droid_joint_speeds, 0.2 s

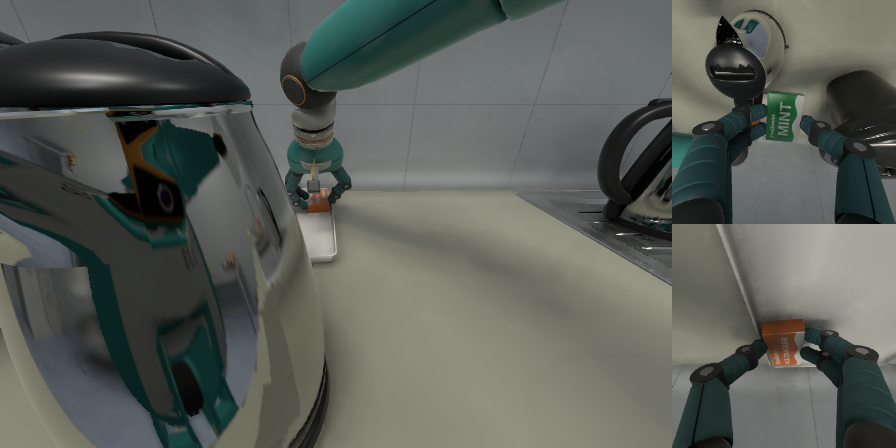R joints 96 8 -100 37 84 -52 -36, 673 35 28, 51 2 -86, -7 100 -2, 36, tips 0 -27 145, 12 28 147, -12 26 146. L joints 141 78 -96 133 114 -78 -11, 323 164 310, 32 0 -95, 0 100 0, 33, tips 0 25 145, 12 -25 146, -12 -26 146. Torso joints 489. Base. Head 0 27. Camera 199 0 216, 89 0 -46, 0 -100 0

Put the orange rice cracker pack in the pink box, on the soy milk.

[0.15, 0.08, -0.20, 0.17, 0.19, 0.03, 0.10, 0.84, 0.000, 0.000, 0.000, 0.000, 0.000, 0.000, 0.000, 0.000, 0.000, 0.01, 0.00, 0.00, 0.00, 0.00, 0.00, 0.00, 0.86, 0.000, 0.000, 0.000, 0.000, 0.000, 0.000, 0.000, 0.000, 0.000, -0.001, 0.000, 0.000, 0.00, 0.00, 0.00]
